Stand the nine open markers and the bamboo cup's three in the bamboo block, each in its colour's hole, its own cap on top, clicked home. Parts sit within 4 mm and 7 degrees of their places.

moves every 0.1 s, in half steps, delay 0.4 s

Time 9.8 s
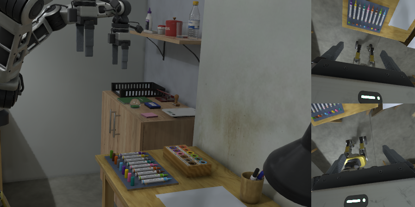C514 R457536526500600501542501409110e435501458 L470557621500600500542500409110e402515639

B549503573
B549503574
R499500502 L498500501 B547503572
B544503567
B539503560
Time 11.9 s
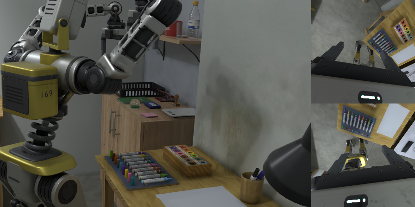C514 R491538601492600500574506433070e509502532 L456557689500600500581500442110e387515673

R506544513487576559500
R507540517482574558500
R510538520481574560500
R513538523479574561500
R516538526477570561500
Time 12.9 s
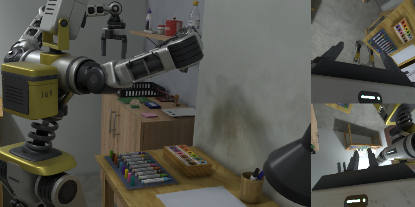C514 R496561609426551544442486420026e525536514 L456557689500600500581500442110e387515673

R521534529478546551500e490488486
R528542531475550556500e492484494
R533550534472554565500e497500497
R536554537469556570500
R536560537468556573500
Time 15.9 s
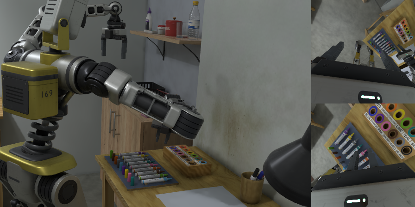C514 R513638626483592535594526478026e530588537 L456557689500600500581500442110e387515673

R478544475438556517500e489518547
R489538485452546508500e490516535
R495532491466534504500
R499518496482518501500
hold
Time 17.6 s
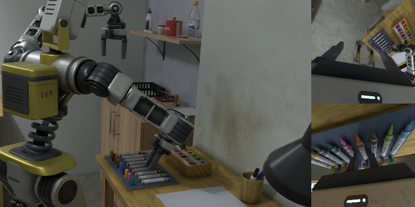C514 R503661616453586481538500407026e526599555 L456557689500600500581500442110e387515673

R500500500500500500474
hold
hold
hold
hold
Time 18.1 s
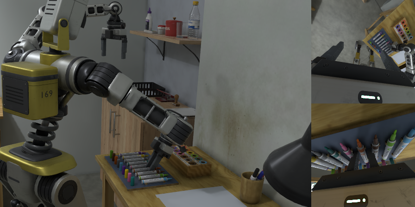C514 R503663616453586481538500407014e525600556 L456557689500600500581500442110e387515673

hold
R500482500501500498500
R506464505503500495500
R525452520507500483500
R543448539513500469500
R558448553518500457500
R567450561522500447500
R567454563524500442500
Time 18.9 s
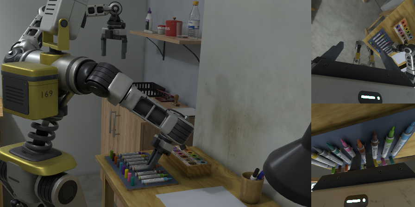C514 R504658617457588482538500407014e527597555 L456557689500600500581500442110e387515673

R563458562526500442500
R560462561525500444500
R558464560525500444500
R554468559526500442500e499490523
R551470558526500442500e496494526
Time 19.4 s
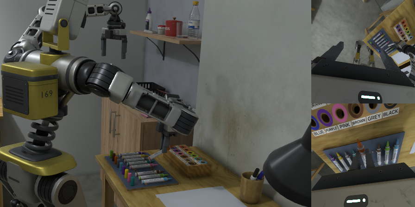C514 R521645632501600500538500407014e530590560 L456557689500600500581500442110e387515673

R549474556524500442500e492502528
R547480552524500442500e488508529
R542490548522500447500
R536500541519500454500
R525510528513500469500
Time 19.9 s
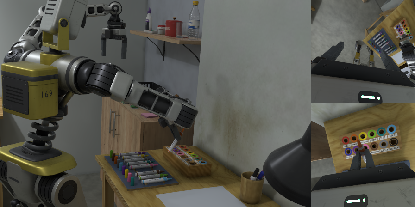C514 R536635647552583521538501407014e529588568 L456557689500600500581500442110e387515673

R513514515507498483500
R504512505502500493500
R502506499501500498500
hold
hold
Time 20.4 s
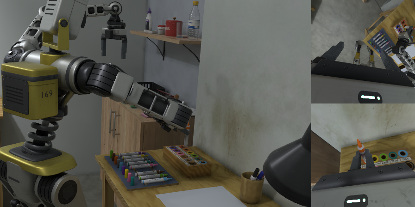C514 R546634658579552533538500407014e525592573 L456557689500600500581500442110e387515673

hold
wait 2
R500510500
R501522502498502501500
R499538502
R498546501
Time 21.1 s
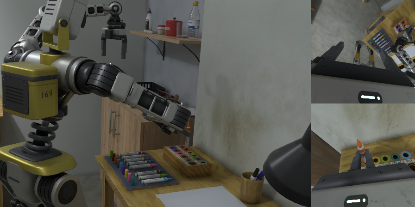C514 R546635658580550533538501408014e525593573 L456557689500600500581500442110e387515673

R499544498
R500534500e493508504
R500518500
hold
hold
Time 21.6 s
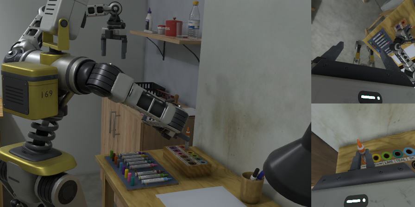C514 R546644659580550532537500407014e522597575 L456557689500600500581500442110e387515673

hold
hold
R500500500500500500512
hold
hold
hold
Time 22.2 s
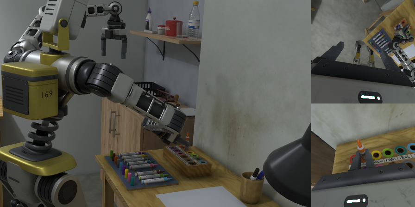C514 R546647659580550532537500407014e522597575 L456557689500600500581500442110e387515673

R488498495499500502500
R467492487498500507500
R436492476493500517500
R403500463488500529500
R382506455484500536500e495508497
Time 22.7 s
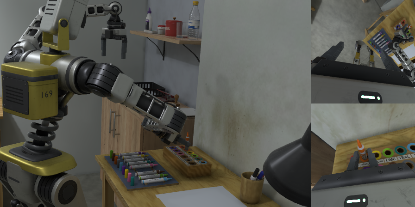C514 R544647658579552532537500407026e522597575 L456557689500600500581500442110e387515673

R372510451481500541500e492510502
R368510452481500546500e485516507
R366512451479500546500e478524509
R366510451479500546500e473528508
R366510451479500546500e467532510
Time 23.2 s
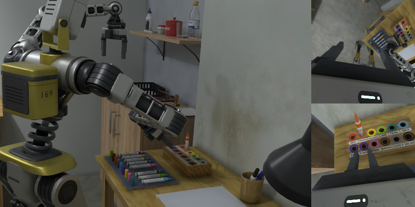C514 R515647647559577524538500407026e521599573 L456557689500600500581500442110e387515673

R370512452481502546500e465536509
R378514456481502541500e464536505
R403516465485500534500
R441520478492500521500
R472518490497500509500
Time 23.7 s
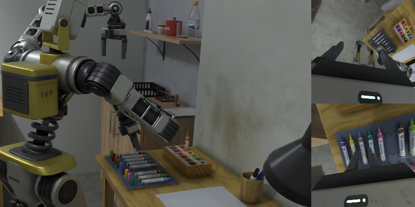C514 R483650636525596510538500407026e514607575 L456557689500600500581500442110e387515673

hold
hold
R500500500
hold
hold
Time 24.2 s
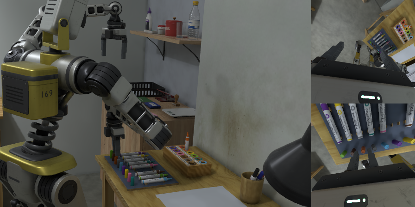C514 R468654631509600503538500407026e509612575 L456557689500600500581500442110e387515673

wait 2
R500520500
R500538500
R502542499
R500534500501500502500
R500518500
R500506500
hold
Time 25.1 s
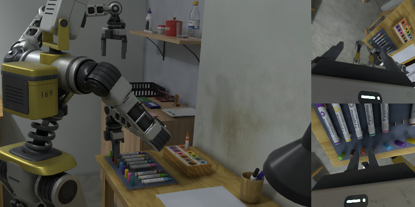C514 R468661631508600503538500407026e508613573 L456557689500600500581500442110e387515673

R500500500500500500474
hold
hold
hold
hold
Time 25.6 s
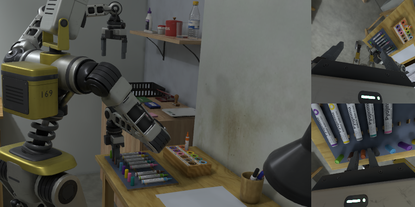C514 R468662631508600504538500407013e508614572 L456557689500600500581500442110e387515673

hold
R500478500
R502458501
R514450506
R533452513
R566454524
R592456535e542456502
R607458541
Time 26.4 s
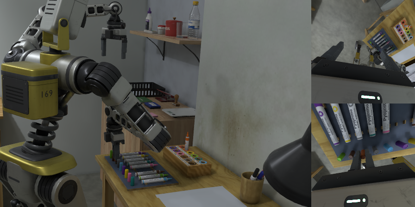C514 R469656631508600504538501407013e509612573 L456557689500600500581500442110e387515673

R613460543
R613462543
R613464543
R613464543
R613462541
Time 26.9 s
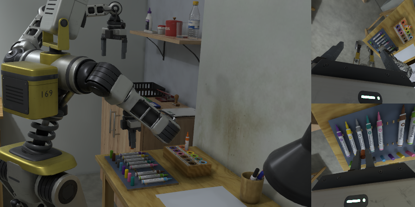C514 R491644639508600503538500407013e519602573 L456557689500600500581500442110e387515673

R611462541
R609464542
R604472539
R592480535
R562494525
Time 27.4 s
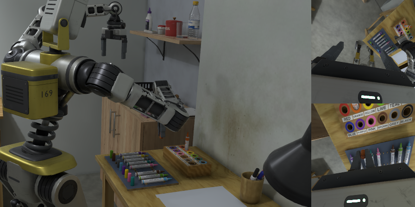C514 R525633651507600503538500407013e524591578 L456557689500600500581500442110e387515673

R534506515
R512508507
R504504501499500498500
R500502500
hold
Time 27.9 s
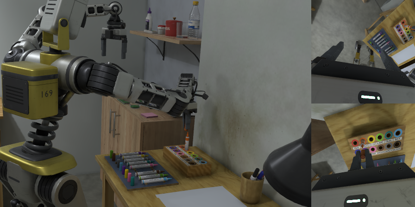C514 R545629658507600503538500407013e523582587 L456557689500600500581500442110e387515673

hold
hold
hold
R498516501
R498534501
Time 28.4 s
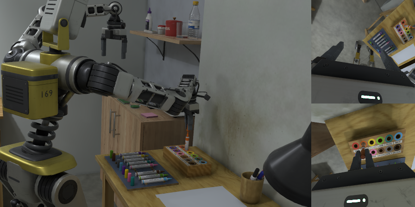C514 R546630658508600503538500407013e523582587 L456557689500600500581500442110e387515673

R499538498
R500530500
R500524500
R499522498
R501524496
hold
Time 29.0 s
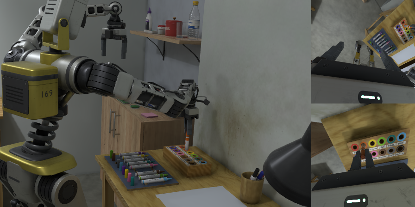C514 R546636659508600503538500407013e521585587 L456557689500600500581500442110e387515673

R501522498
hold
R501520496
R501512496
R501502498498500501512e505494496
R501500498
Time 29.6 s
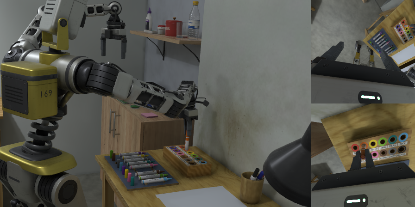C514 R546637659509600504538500407013e521585588 L455557689500600500581500442110e387515673

R502496499
hold
R498496501501500502500
R485494498499500504500
R467492493497500509500
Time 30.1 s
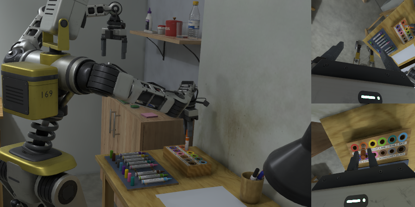C514 R546637658508600503538499407025e522584587 L456557689500600500581500442110e387515673

R433506487491500519500
R402524482488500529500
R383538481485500534500
R378544479483500534500
R376546477484500536500
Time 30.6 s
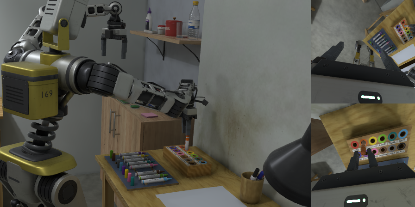C514 R540635657503600501538500407025e522586587 L456557689500600500581500442110e387515673

R378546477486500536500
R385548479487500533500
R400546482488500529500
R434538489491500519500
R467528493495500512500
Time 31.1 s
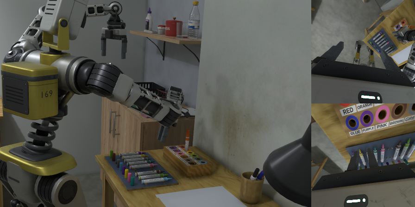C514 R508646652471595488538500407025e514598587 L456557689500600500581500442110e387515673

R489516497
hold
hold
hold
R500500500
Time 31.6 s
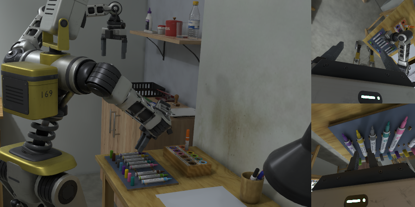C514 R489656649454586481538500407025e508604588 L456557689500600500581500442110e387515673

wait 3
R500516500
R502530499
R500532500e495500506
R500524500
R500512500
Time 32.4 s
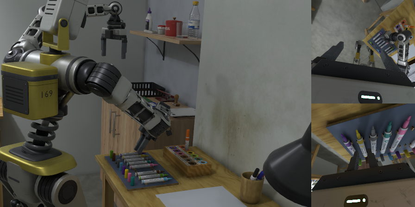C514 R489659649454587481538500407025e508604588 L456557689500600500581500442110e387515673

hold
hold
R500500500500500500474
hold
hold
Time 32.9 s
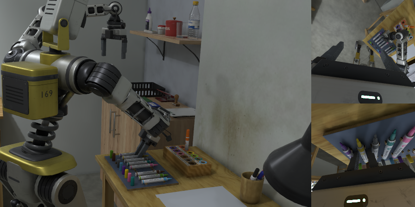C514 R489663649454587481538500407025e507605589 L456557689500600500581500442110e387515673

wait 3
R502484501
R507466502501500496500
R530452503507500483500
R556448506513500469500
R579448505519500454500
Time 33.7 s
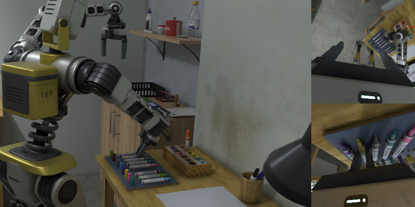C514 R489662649454587481538500407014e507604588 L456557689500600500581500442110e387515673

R590450506522500447500
R592454507523500445500
R588458507524500442500
R585462503524500442500
R582464500524500442500
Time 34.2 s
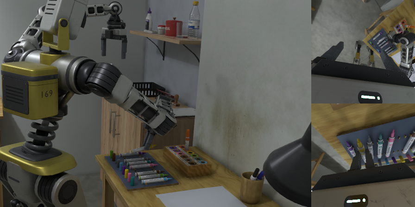C514 R503649650479598492538500407014e517599582 L456557689500600500581500442110e387515673

R580468501524500442500
R577470499524500442500e523484466
R575474498524500442500
R570478497525500444500
R564490497522500449500
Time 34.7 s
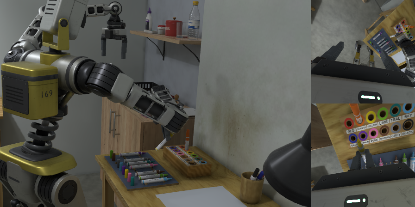C514 R526639651533594513537500407014e524594572 L456557689500600500581500442110e387515673

R556498498519500454500
R537508499513500469500
R520512498507498481500
R508508498
R502504499
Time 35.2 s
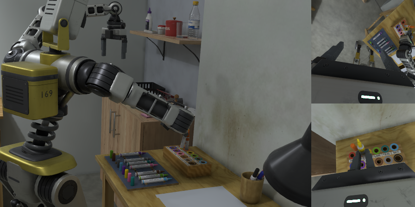C514 R545633650573561530537500407014e527594565 L456557689500600500581500442110e387515673

hold
hold
hold
hold
hold
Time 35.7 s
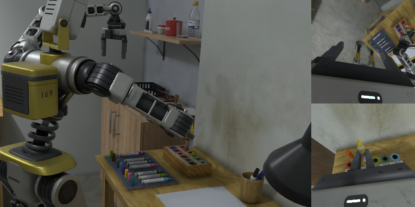C514 R549635650580550533538500408014e526596563 L456557689500600500581500442110e387515673

R500510500500502500500
R502522499
R500538500
R500546500
R499560498
R502536499e495506504
R499518498
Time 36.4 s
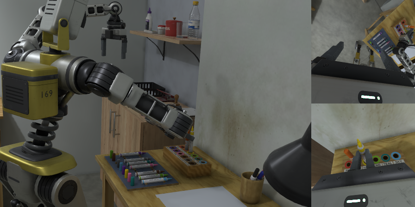C514 R549640650581550532537499407014e525597564 L455557689500600500581500442110e387515673

hold
hold
hold
R500500500500500500512
hold
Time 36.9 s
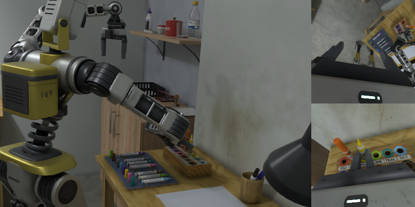C514 R550647650580550532537500407014e523600565 L456557689500600500581500442110e387515673

hold
hold
R495498497501500502500
R477494486497500505500
R455492470495500512500
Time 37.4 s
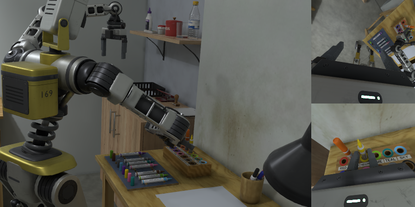C514 R550647650580550532537500407026e523600565 L456557689500600500581500442110e387515673

R427496447491500524500
R406502426485500534500e511496461
R394508413483500539500e509496460
R391510410480500544500e505500461
R390512408479502546500e501504462
R388510409480502544500e498506465
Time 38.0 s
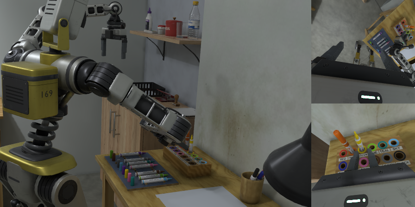C514 R534646639570565529538500407026e525599558 L456557689500600500581500442110e387515673

R388510407480500544500e496508466
R388510407481500546500e493510464
R394512413480502544500e491510465
R403514423483500539500e490510467
R431518446487500527500
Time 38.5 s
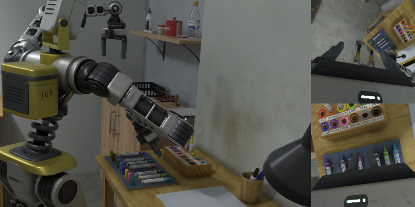C514 R507648617541589517538500407026e525600548 L456557689500600500581500442110e387515673

R461520468492500515500
R483514486496500507500
hold
hold
hold
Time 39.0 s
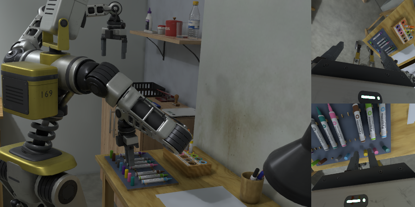C514 R482653598510599504538500407026e523603540 L456557689500600500581500442110e387515673

R502520501
R502538501
R500542500
R498534501
R500520500
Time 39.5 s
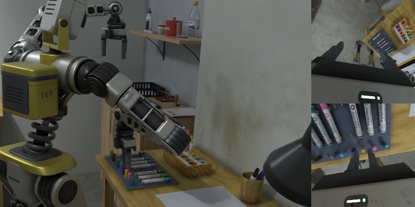C514 R482655598508600503538499407026e522603539 L456557689500600500581500442110e387515673

R500506500
hold
R500498500500500500474
hold
R500500500
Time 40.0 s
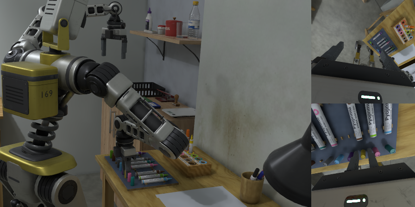C514 R482662598508600503538499407026e521605538 L456557689500600500581500442110e387515673

hold
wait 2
R500478500
R502456501
R514450512
R531452526
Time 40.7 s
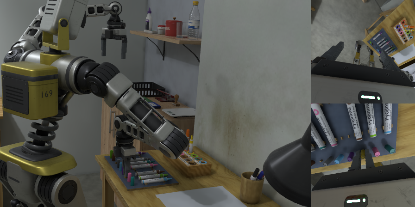C514 R482662597508600503538499407013e521605538 L456557689500600500581500442110e387515673

R558454545e525468522
R580456563
R592460574
R595462578502500499500
R597462577
